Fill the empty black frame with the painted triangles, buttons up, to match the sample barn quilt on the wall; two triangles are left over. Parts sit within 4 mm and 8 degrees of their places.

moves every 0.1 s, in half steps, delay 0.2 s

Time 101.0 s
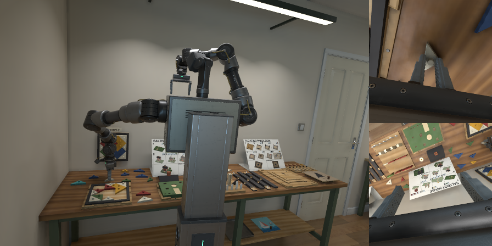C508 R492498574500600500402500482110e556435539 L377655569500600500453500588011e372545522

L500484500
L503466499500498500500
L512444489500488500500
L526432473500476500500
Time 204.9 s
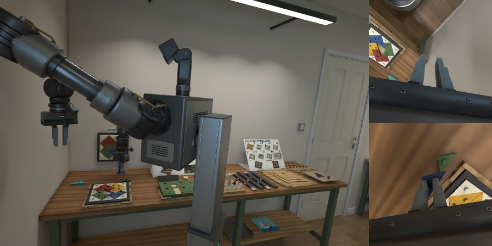C508 R397640563499600500590501457010e446538580 L383556429500600500435500424019e393472370

R503504366498506499500
R503508366498506499500
R502512374e460520425
R501512389500504500500e463514427
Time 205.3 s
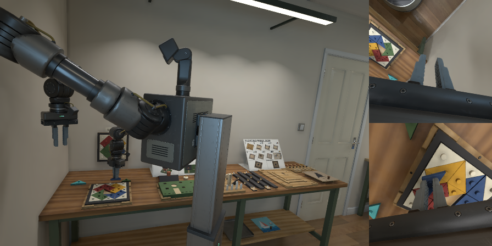C508 R397641534499600500588500453010e440542570 L383556429500600500435500424019e392472370

R500512411500504500500
R503516442
R502520469
R500524487
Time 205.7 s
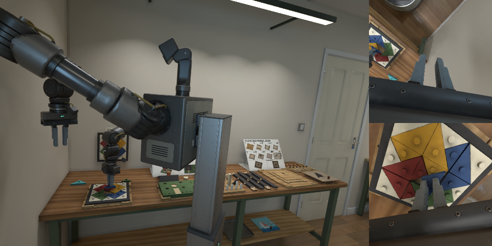C508 R398643519500600500587500452010e435545558 L383557429500600500435500424019e393472370

R501522498
R502514501
hold
hold
